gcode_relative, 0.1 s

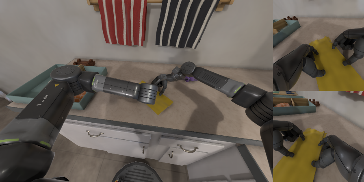R 541 -53 16, -35 34 -87, 70 71 0, 43, tips 14 7 124, 15 86 126, 6 43 74, -10 40 66, -22 39 59. L 477 9 17, 31 -31 -90, -70 -71 1, 43, tips 14 -7 124, 15 -87 125, 6 -43 74, -10 -41 66, -22 -39 60. Base. Head 8 42. Camera 93 11 431, 71 10 -69, 14 -99 -1

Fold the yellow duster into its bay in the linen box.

T1 G91 G1 X0.0 Y0.6 Z-1.9 A0.0 B0.0 C0.0 S43.4
T2 G91 G1 X0.2 Y0.1 Z-1.3 A0.0 B0.0 C0.0 S43.4
